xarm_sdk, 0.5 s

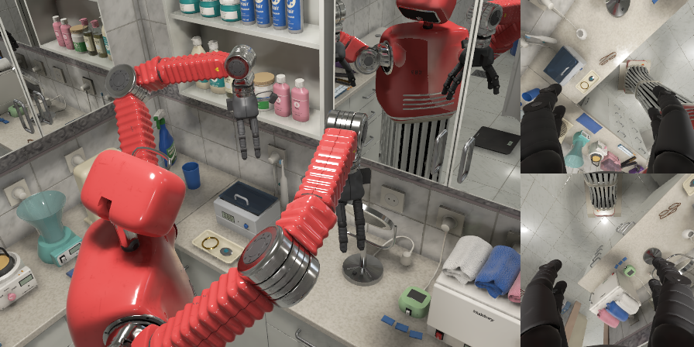R 469 35 543, 0 0 -100, 0 100 0, 126, tips 18 -74 147, 18 74 147, -18 74 147, -18 -74 147. L 293 437 537, 0 0 -100, 0 -100 0, 126, tips 18 74 147, 18 -74 147, -18 -74 147, -18 74 147. Camera 252 -789 1281, 4 82 -58, 99 -11 -8
right.set_servo_cartesian([469.0, 35.0, 542.9, 180.0, 0.0, 180.0])
right.set_gripper_position(850)
right.move_thumb(18.4, -73.8, 146.7)
right.move_index(18.4, 73.6, 146.7)
right.move_middle(-18.4, 73.6, 146.7)
right.move_ring(-18.4, -73.6, 146.7)
left.set_servo_cartesian([292.5, 437.5, 537.0, -180.0, 0.0, 0.0])
left.set_gripper_position(850)
left.move_thumb(18.4, 74.0, 146.6)
left.move_index(18.4, -74.0, 146.6)
left.move_middle(-18.4, -74.0, 146.6)
left.move_ring(-18.4, 74.1, 146.5)

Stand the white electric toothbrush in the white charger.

right.set_servo_cartesian([470.3, 35.1, 496.2, 180.0, 0.0, 180.0])
left.set_servo_cartesian([293.4, 437.8, 491.4, -180.0, 0.0, 0.0])
